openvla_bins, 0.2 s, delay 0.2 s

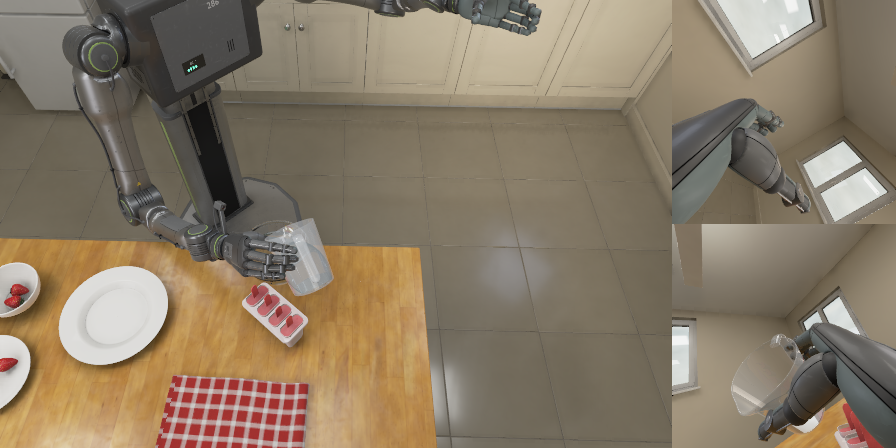R -104 53 1066, 99 4 10, 10 14 -99, 114, tips 16 -15 146, 24 124 148, 4 116 150, -15 116 144, -33 116 126. L 389 -477 1076, 2 72 -70, -100 6 4, 114, tips 18 13 147, 25 -124 148, 5 -124 149, -15 -125 145, -33 -123 122. Camera 1138, 0 -57 -82

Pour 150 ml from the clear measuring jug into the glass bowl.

126 130 131 117 127 126 229 128 128 128 128 128 128 128 128 128 128 128 128 128 128 128 128 128 128 128 128 128 255 128 128 128 128 128 128 128 128 128 128 128 128 128 128 128
